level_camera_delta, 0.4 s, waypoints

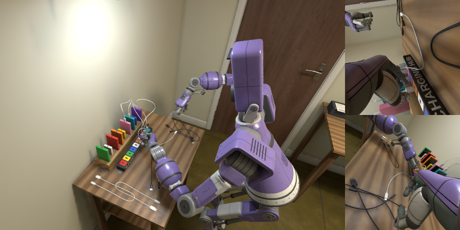R 135 930 1069, -3 100 -3, -68 -4 -73, 16, tips 17 25 107, 17 69 107, 6 43 74, -10 40 66. L -102 981 859, -79 44 42, -44 5 -90, 17, tips 15 -31 124, 24 -64 126, 6 -63 125, -10 -41 63. Base. Camera 1049, 5 66 75, 100 -8 0

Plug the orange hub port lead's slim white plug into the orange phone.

R500500499500500500499t500500501i500500500m500500500r500500500 L530467428500500500499t500500500i500502500m500501500r500500503 B500500500
